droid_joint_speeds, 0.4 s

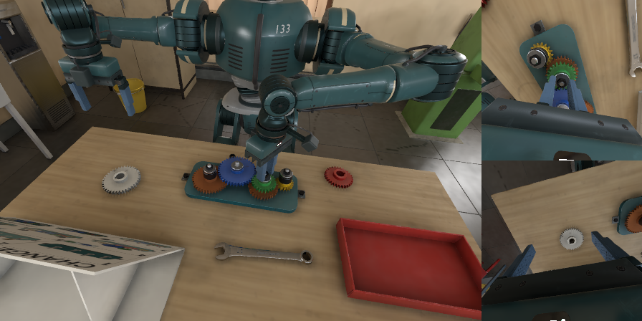R joints 99 76 -79 116 -79 107 -138, 366 -347 182, 0 0 -100, -1 100 0, 110. L joints 99 27 -98 104 -83 84 131, 419 65 81, -1 0 -100, 82 -58 -1, 24. Torso joints 353. Base. Camera 822 56 502, -71 -10 -69, -16 99 3

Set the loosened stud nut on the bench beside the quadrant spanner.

[0.00, 0.00, 0.00, 0.00, 0.00, 0.00, 0.00, 0.00, -0.03, 0.00, 0.04, 0.00, -0.03, 0.04, -2.07, 0.78, -0.001, 0.000, 0.000, 0.000]
